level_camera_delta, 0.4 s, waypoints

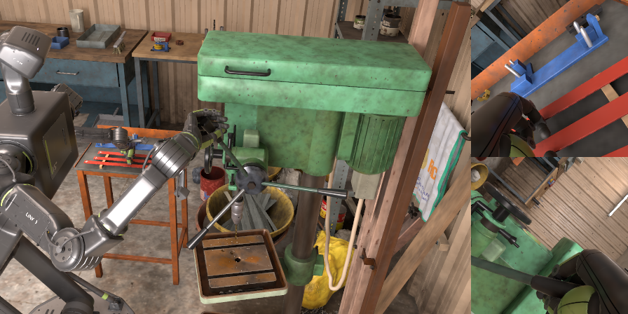R -5 534 959, 84 2 55, -54 13 83, 0, tips 16 56 119, 25 58 125, 5 39 119, -12 44 119, -27 50 109. L -431 1135 1699, 0 100 2, 3 2 -100, 7, tips 16 -31 106, 18 -62 108, 7 -45 63, -10 -43 56, -22 -42 51. Base. Camera 1864, 2 54 84, 100 -4 0

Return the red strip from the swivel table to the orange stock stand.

R502502494500500500500t503520487i495479491m500499500r500500501l499501500 L500506500500500500506t501504502i500497500m500500501r500500500l500500500 B500500500
